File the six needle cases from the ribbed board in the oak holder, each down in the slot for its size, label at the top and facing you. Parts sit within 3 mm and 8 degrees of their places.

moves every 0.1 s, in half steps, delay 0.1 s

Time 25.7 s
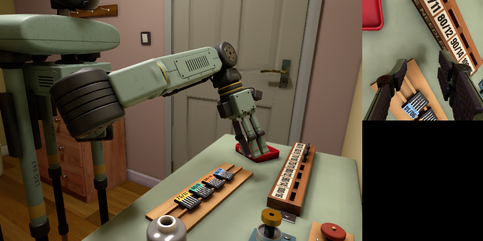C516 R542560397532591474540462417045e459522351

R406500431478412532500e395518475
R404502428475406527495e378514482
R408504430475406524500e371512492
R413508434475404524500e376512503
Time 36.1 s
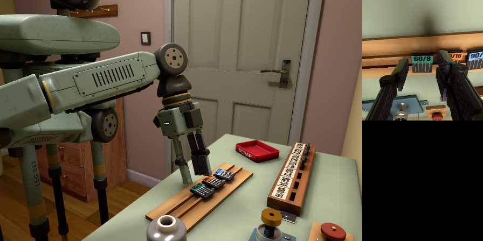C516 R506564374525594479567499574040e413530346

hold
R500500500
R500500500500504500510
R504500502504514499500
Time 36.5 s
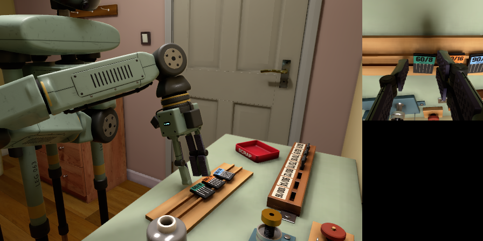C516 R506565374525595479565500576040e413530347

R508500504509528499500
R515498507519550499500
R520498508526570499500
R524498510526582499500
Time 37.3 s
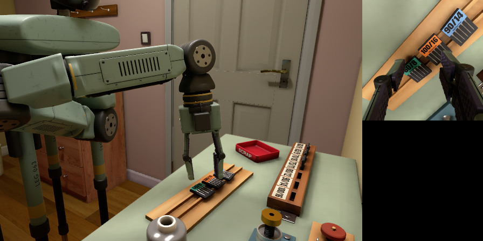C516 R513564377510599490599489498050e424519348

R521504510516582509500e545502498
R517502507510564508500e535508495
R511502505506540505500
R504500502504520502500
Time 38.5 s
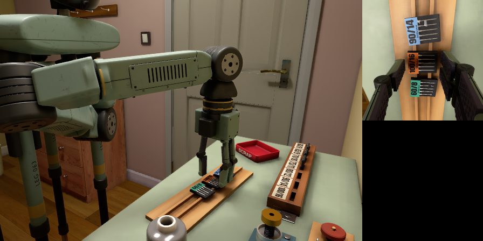C516 R518568380500600499577499436050e434519348

R500514500
R500508500
R500504500
hold
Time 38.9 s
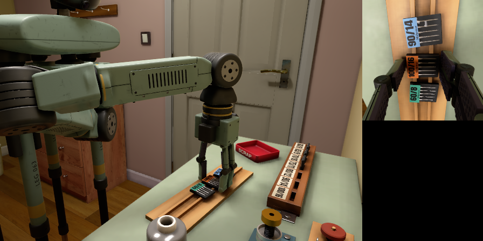C516 R518570380500600499576500435050e434520347

hold
R500500500500500500489
hold
hold
hold
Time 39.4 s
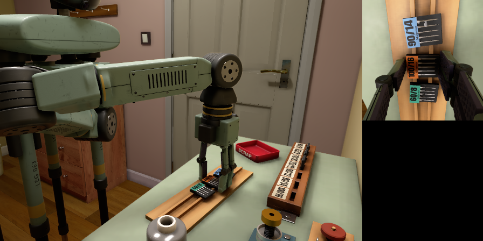C516 R518571380500600499576500435047e434520347

hold
hold
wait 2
R499494498
R495488493
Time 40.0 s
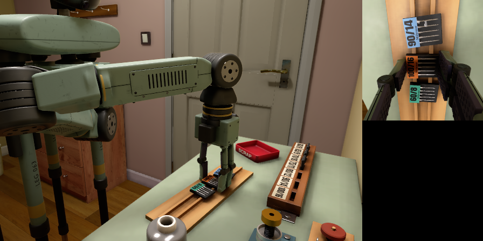C516 R518571380500600499576500435044e434520347

R481484479
R465482463
R452486448
R441494436503498501500
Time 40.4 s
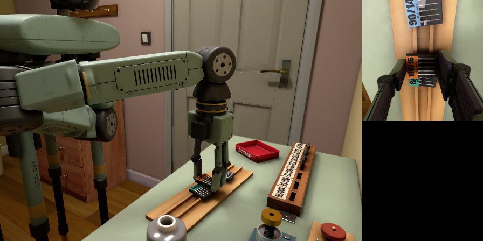C516 R514567375500600499576499435044e429520347

R442504438
R453510450
R469514466
R482516481
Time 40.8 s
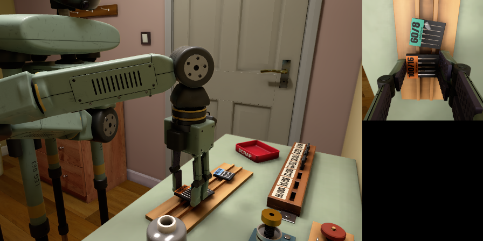C516 R501568362501600501577500436044e415526347

R492514491500500500500
R498508497
hold
R503500501500500500510
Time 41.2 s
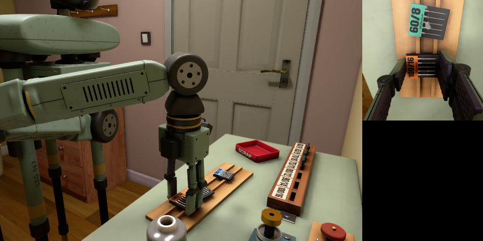C516 R500570360500600501577500436044e412528347

R501500502500500500506
R500500500
hold
hold
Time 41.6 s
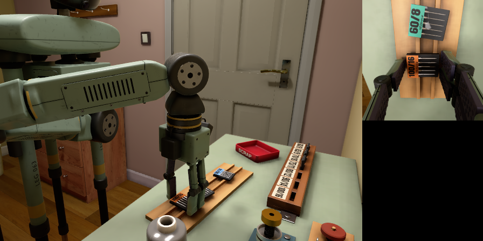C516 R500570360500600501577500436050e412528347

hold
R500496500500498500500
R498490501499492498500
R497486502495474496500
R495484503491456494490
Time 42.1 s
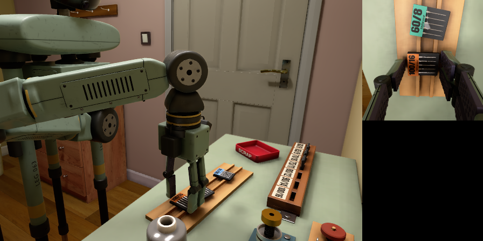C516 R500569360501600500580499440050e412528347

R493486505487436492500e477494509
R493490507484424491500e471494510
R493492507483418493500e475516503
R492494506479416495500e478524500
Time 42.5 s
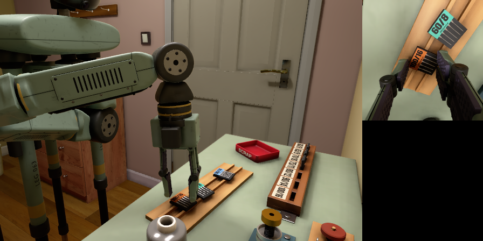C516 R498566361509599492599490487040e408528349

R492496506478420496500e471502510
R491496508476420500500e470502509
R490496507474420501500e478520503
R493498505474428501500
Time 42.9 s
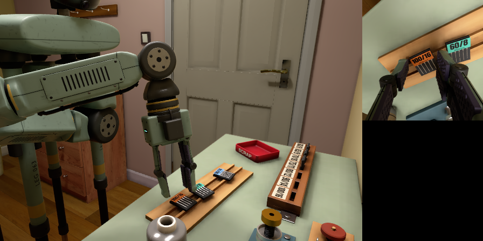C516 R496565363519597484587491548040e402530350

R495500503480446502500
R496500505487464502500
R498500501494482502500
hold
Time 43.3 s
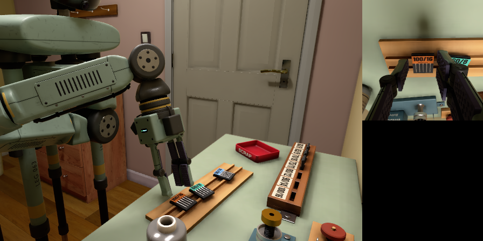C516 R495565364525594479565500576040e399536350

hold
hold
R501506502
R501512502
R501516502
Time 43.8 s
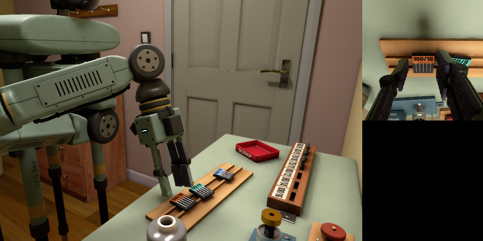C516 R496565364525594479564500577040e399536349

R500520500
R500518500
R500512500
R500508500
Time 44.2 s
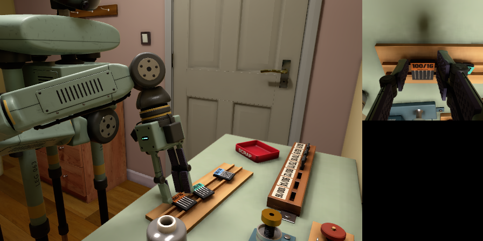C516 R496569364525595479564500577040e399538349

hold
hold
R500500500500500500490
hold
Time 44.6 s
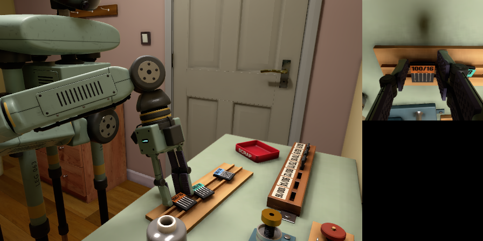C516 R496570364525595479564500577040e399539349

hold
hold
hold
hold
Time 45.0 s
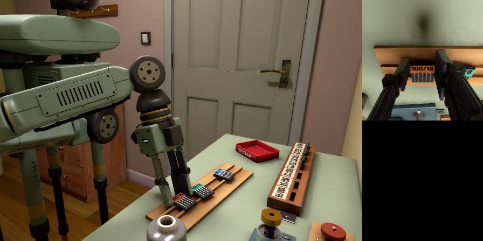C516 R496570364525594479564500577035e399539349

R500496500
R500488500502502499500
R506480501505516497500
R511476502509536492500
R521476502515560487500
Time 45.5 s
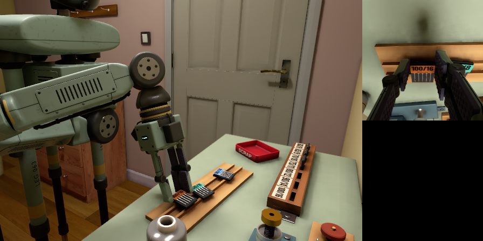C516 R496568364525595479568498573035e399537349

R529478504522580482500
R538480505524592479500
R546480507526596477500
R551482506526596477500
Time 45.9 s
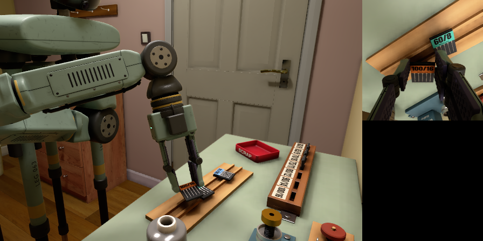C516 R502563365525595479595481524035e404528350

R556484507526596477500e555472496
R562486508526596477500e562482491
R565490509525594476500e569498487
R563490507521592471500e558502489
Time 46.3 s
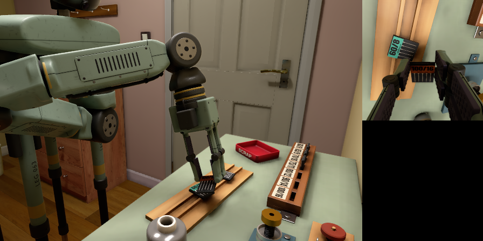C516 R514559366525595479582468452035e416520349

R561492507518586463500e545516488
R557492505515576455500e528524488
R554494504512568448500e512520492
R553496502515566444500e504514495
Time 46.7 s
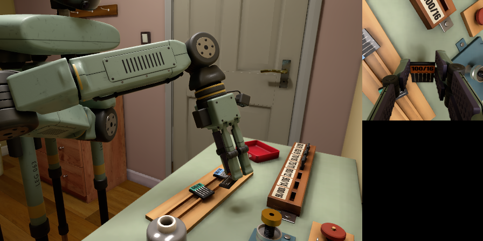C516 R528558368534590474527464411035e427523347

R550496502516560443500
R549498500520556440500
R548500499520550438500
R549502498514538439500
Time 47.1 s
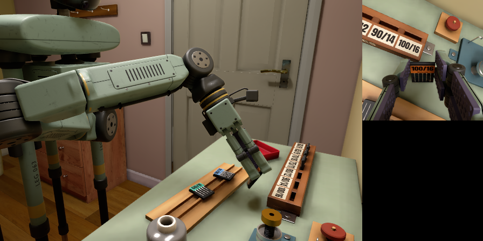C516 R539557368556575463470477407035e428526345

R550504495505526441500
R546506493494512449500e510536490
R540506492485502457500e510534493
R529506492485498471500
